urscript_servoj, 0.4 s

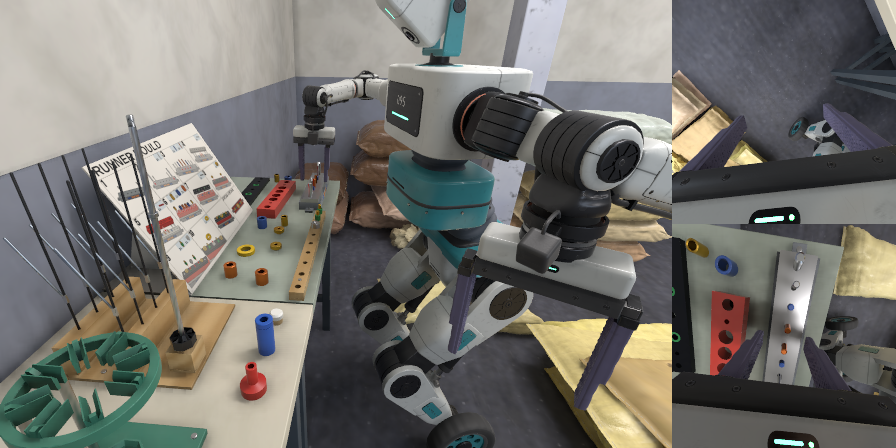R joints 83 90 -86 136 -94 88 -28, 297 -356 66, 2 -3 -100, -96 27 -3, 68. L joints 107 126 -91 127 -90 106 -134, 179 520 116, 0 0 -100, 71 -71 0, 128. Torso joints 233. Base. Camera 450 772 450, -18 -88 -44, -98 19 1
servoj([1.4522, 1.5684, -1.5055, 2.3743, -1.6443, 1.5431, -0.4855]) # right
rq_move(120) # right
servoj([1.8689, 2.2012, -1.5809, 2.2156, -1.5751, 1.8571, -2.3407]) # left
rq_move(0) # left
set_torso([0.233])
set_base([0.000, 0.000, 0.0000])

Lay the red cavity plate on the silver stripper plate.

servoj([1.4934, 1.3492, -1.4290, 2.1689, -1.5635, 1.6415, -0.4466]) # right
